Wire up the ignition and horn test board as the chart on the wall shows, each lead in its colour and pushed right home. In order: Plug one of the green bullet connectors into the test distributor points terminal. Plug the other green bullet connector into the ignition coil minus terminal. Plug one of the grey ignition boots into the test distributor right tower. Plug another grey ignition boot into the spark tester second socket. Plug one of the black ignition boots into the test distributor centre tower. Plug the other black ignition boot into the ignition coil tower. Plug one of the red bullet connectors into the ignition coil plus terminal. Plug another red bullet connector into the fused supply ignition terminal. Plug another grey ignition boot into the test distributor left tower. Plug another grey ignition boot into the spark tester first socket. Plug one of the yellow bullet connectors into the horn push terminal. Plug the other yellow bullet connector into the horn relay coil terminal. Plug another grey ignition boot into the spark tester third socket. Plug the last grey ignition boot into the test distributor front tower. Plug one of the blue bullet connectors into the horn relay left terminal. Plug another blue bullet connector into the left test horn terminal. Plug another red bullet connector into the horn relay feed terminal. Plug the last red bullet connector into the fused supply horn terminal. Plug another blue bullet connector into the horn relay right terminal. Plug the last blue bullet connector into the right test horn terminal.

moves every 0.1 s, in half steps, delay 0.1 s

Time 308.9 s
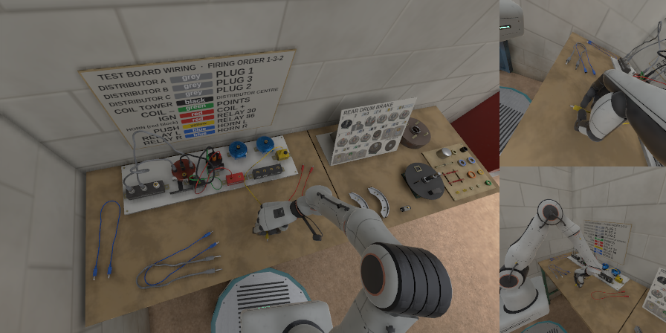C564 R543737291493599488401492492000t525552655i526578657m509562598r486558587l470557579e572594248

R507476596558500515500t501507497i501493497r500501498
R505476596560500514500t501508497m500500498r500501498l500501499
R502476595560500512500t501508496i502492496l500501498
R504476595559502510500t501509496m500501498r500501498
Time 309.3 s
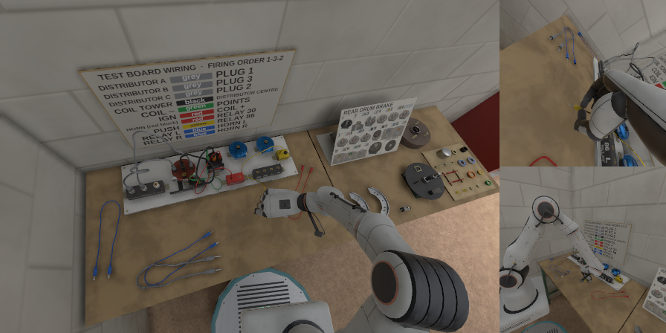C564 R543731315482594530402486487000t525552655i526577657m509562595r486559585l469558577e574592245

R504476595561502510500
R502478595561502510500t501510495i501491495m500501498r500501498l501500499
R501478591562504507500
R499478590562506507500t501511494i501490494m500500498r499501498l500501498
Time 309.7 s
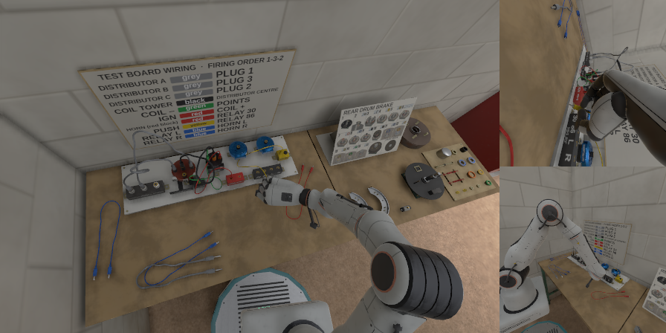C564 R542725338477571566403485482000t525552655i526577657m509563593r486560583l470558575e577595248

R498478588562506505500
R498484582559506504500t502513494i503489494m500500497r500501498l500501498
R501504560542504502500
R500524535523502502500
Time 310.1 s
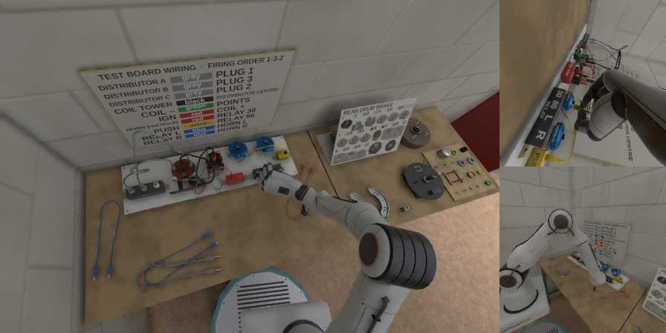C564 R542720358478537590402490481000t525553655i527577657m509563591r486561581l469559573e578603258

R500522515
Ri500488493m500501499r499500499l500500499
hold
hold
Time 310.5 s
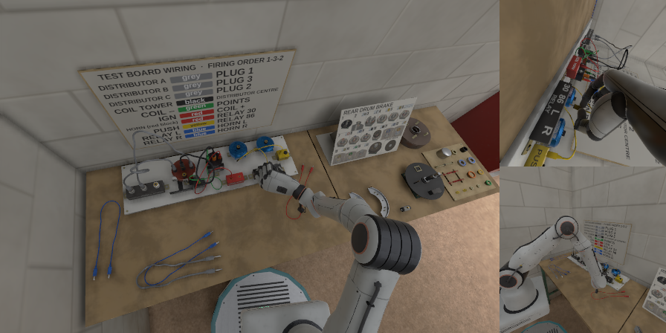C564 R542723362479531593402490481000t525553655i527577657m509564589r486561580l469559572e579610264

R499498498502500499500
hold
hold
hold
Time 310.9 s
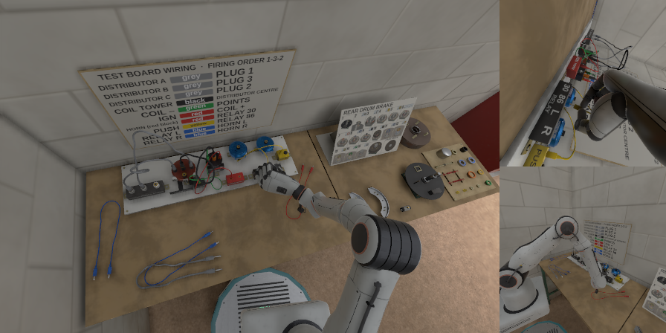C564 R542723362479531593402491481000t525553655i526577657m509564589r485561580l468559572e579610264

R499500498501500498500
R501502496507500494500
R503504495508500491500
R503506495506500492500
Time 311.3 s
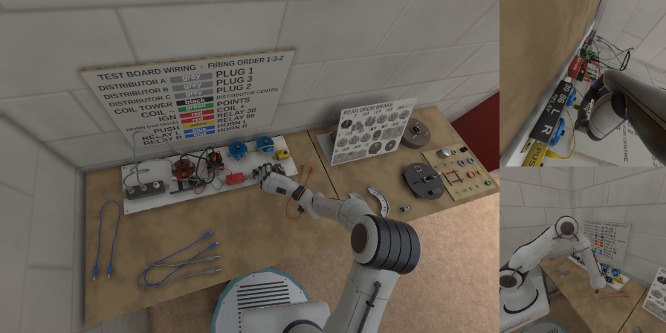C564 R542723361480528594402494480000t525553655i526577657m509564589r485561580l468559572e579610264

R501506498
R501506498t502509495i501492496r500501499
R501504498t502506497i501495498
R501504498
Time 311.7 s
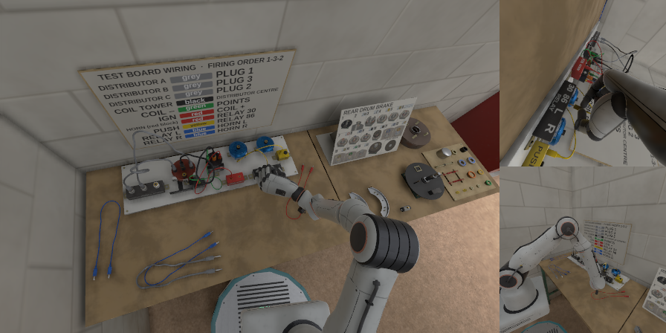C564 R542725361480527594402497480000t525553655i526577657m509564589r485561579l468559572e579610264

R499504498
R499504498
R499504498
R499504498
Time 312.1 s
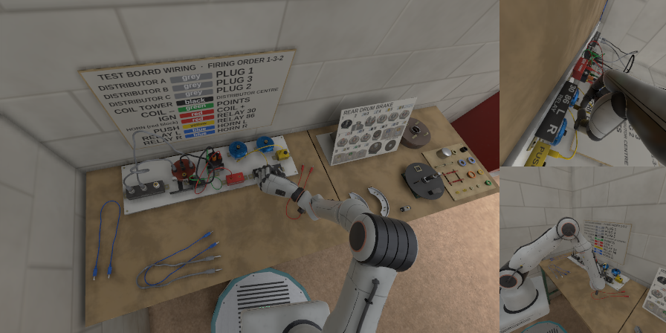C564 R542726361480527594402497480000t525552655i526577657m509564589r486561579l468559572e579611265

R499504498t501507496
R499498498t502509495i501493496
hold
hold
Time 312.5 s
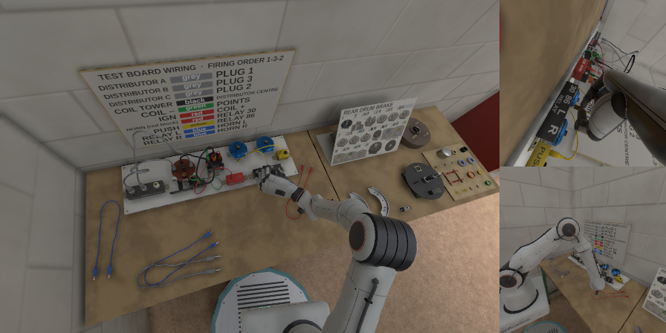C564 R542726361480527594402497480000t525552655i526577657m509564589r486561579l468559572e579612265

R501498498
hold
hold
Rt501507496i501495498
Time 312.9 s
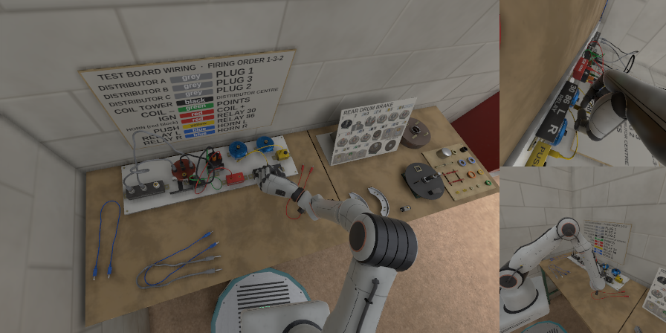C564 R542726361480527594402497480000t525552655i526577657m509564589r486561579l468559572e579611265

R499502498t502510494i502492496
R501506496t502511494i502491496
R501510496t502513493i502489494
R501512498t503515492i502487493
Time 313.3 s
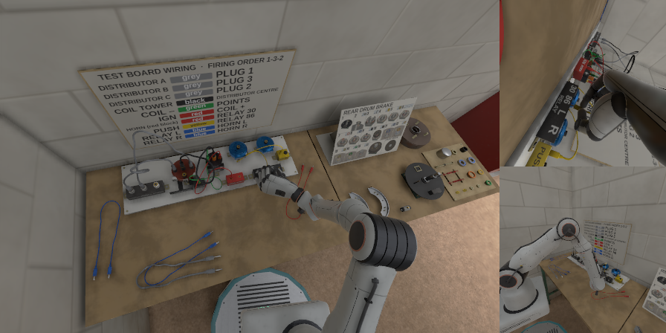C564 R542726361480527594402497480000t525553655i527577657m509564589r486561579l468559572e579612265

R502510499t503517491i502485492
R503512497t504519489i503483490
R501514498t504521488i504481489
R501516498t505522488i504480488
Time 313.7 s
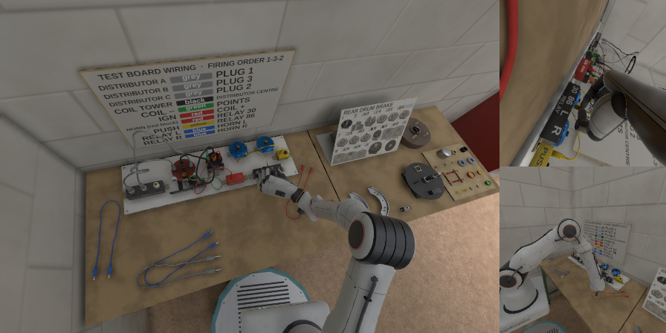C564 R543728361480527594402497480000t524553654i527578657m509564589r486561579l468559572e580613266

R503518497
R503518497
R503518497
R501522498t504520488i504479486
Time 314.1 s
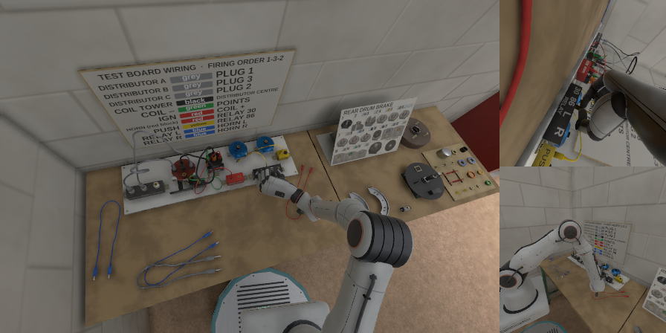C564 R543729361480526594402497480000t523554655i527578658m509564589r486561579l468559572e580614267

hold
R503518497
R502498499
hold
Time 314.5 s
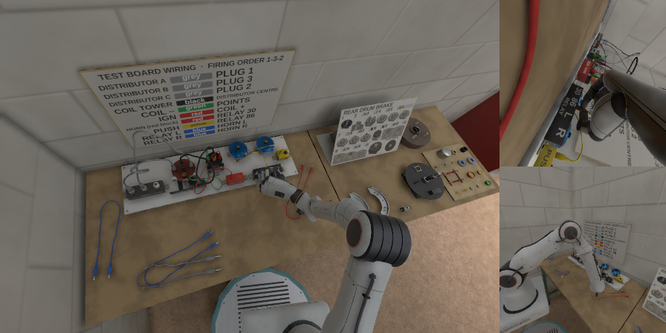C564 R543730361480527594402497480000t521554654i526578658m509564589r486561579l468559572e580615268

hold
hold
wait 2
R503500497t503511494i502488493
R503498497t500501500i500499500
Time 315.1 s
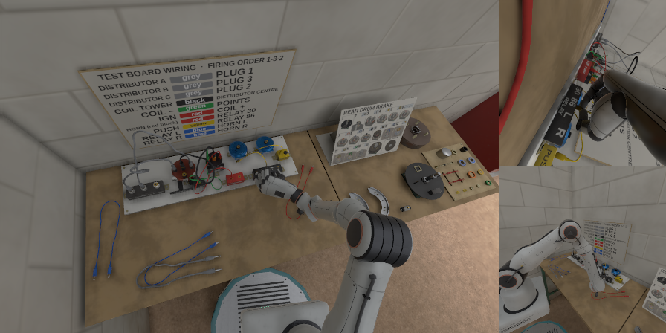C564 R542730361480527594402497480000t521553654i526578657m509564589r486561579l468559572e580614267

Rt500499500i500501500
Rt500498500i500502500
Rt500497500i500502500
Rt500497500i500502500
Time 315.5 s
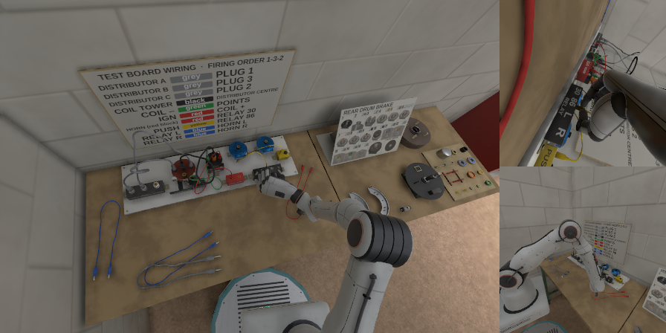C564 R543730361480527594402497480000t521552654i526580658m509564589r486561579l468559572e580614267

Rt501493500i499509499m500498505r500499502l500499502
Rt502496500m500499508r500497509l501497508
Rt502498500i499505499m500499508r500498506l501498505
Rt502500500i500500499m499500509r500496506l502497505
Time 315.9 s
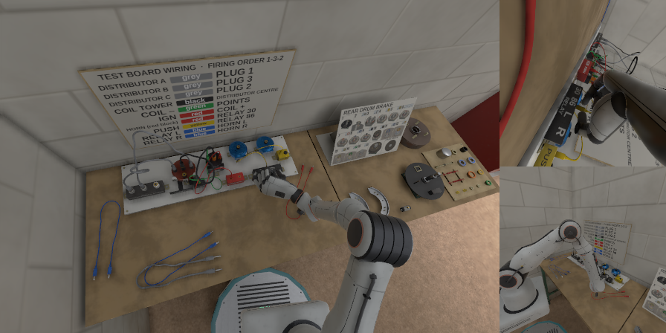C564 R543730361480527594402497480008t522546654i525588657m509563595r486559585l469557577e580614267

Ri500499500m499499508r500497505l501498504
Ri500499500m500500503l501498504
Rm500500503r500500503
R502494493493500498500r500501502l501501502
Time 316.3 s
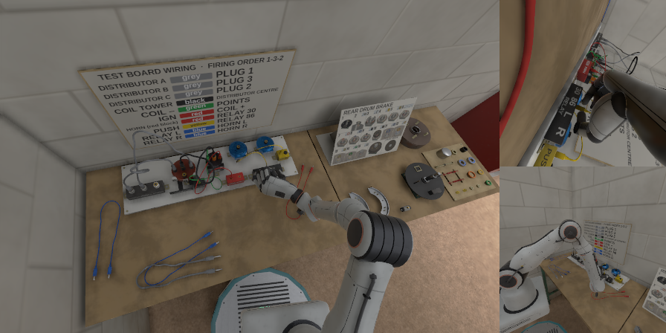C564 R543730361480527594402497480008t524546654i525588657m509562603r486556591l470554582e580614267

R502490485484500496500i500499500r500501502
R504484476474500495500r500501502l500501502
R505482467465500495500m500500501
R508472456459500493500
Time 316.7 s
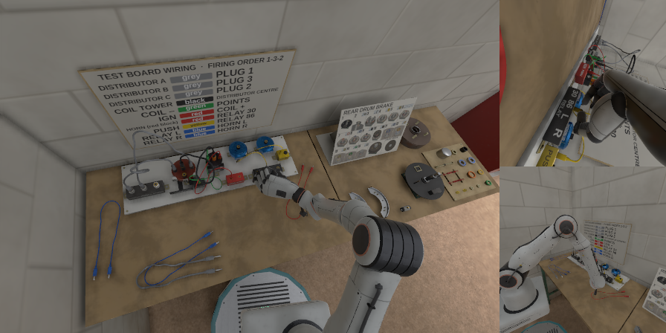C564 R543728357481541589402497481007t524546654i525588657m509562605r486557593l470555584e579609263

R512464447455500490500
R510462449469502492500
R503468451486500496500
R482474437490488493500
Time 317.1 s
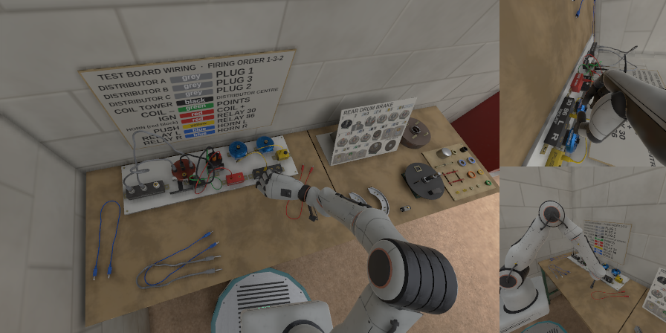C564 R546723346485562577402498482007t524546654i525588657m509561605r486557594l469555585e576596250

R460478420485474485500
R441494417483466476500
R432510422479460471500
R426516421477458469500
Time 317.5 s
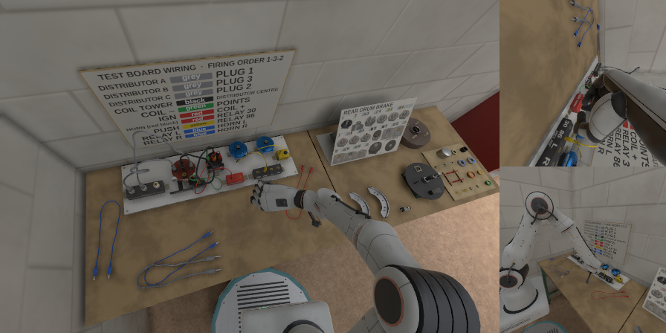C564 R536721329480572566408509463007t524546654i525588657m509561605r486557594l469555585e572588239

R427514419479458471500
R426512415479458471500
R425512413479458471500
R423512412479456471500
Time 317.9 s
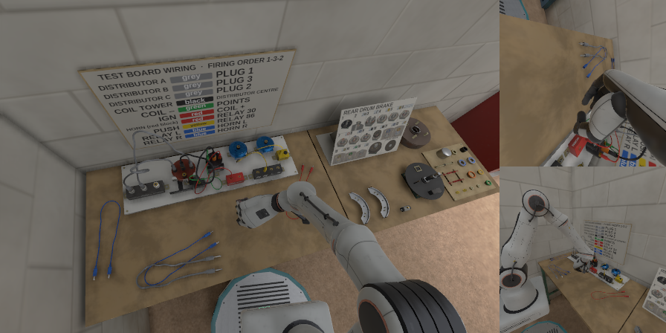C564 R521725310480585549427521435007t524546654i525588657m509561605r486557594l469555585e563586235

R422514410481458470500
R424514407480458468500
R425514405481458470500
R427514404483460470500
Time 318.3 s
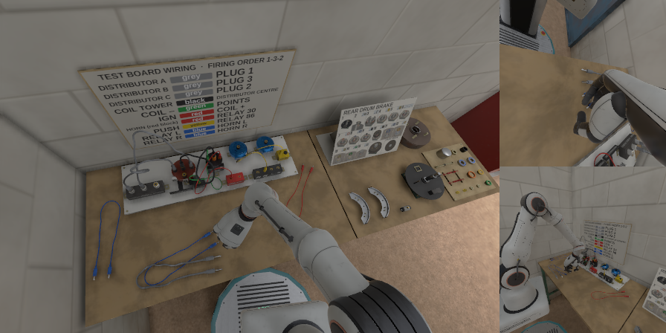C564 R505729290489594532457525413007t524546654i525588657m509561605r486557594l469555585e552586233

R428516402485460469500
R428512402487460468500
R430512401487462470500
R433520403488464472500
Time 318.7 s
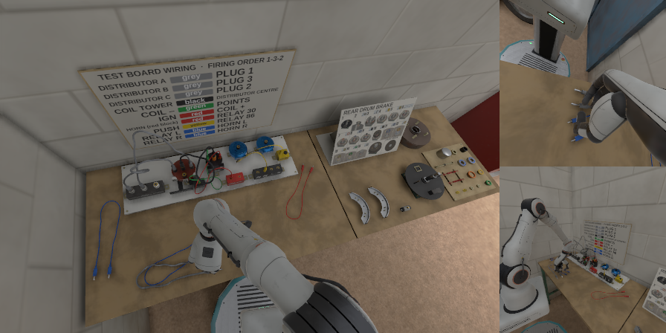C564 R491732268505597523491523403007t524546654i525588657m509561605r486557594l469555585e536589232

R441530411491468476500
R463540444494478485500
R487542475496490495500
R500528494
